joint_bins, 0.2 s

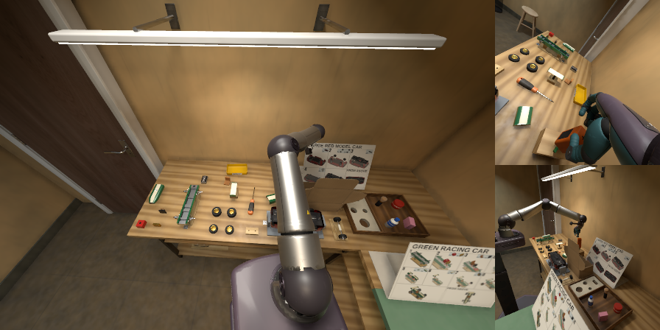R joints 5 71 -51 58 -97 -90 57, 637 -163 250, 0 0 -100, 36 93 0, 22, tips 17 21 106, 17 73 108, 6 43 74, -10 40 66, -21 39 59. Torso joints 861. Base. Camera 23 141 926, 67 -10 -73, -15 -99 0

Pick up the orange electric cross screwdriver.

128 126 126 127 135 141 152 59 128 128 128 128 128 128 128 128 128 128 128 128 128 128 128 128 128 128 128
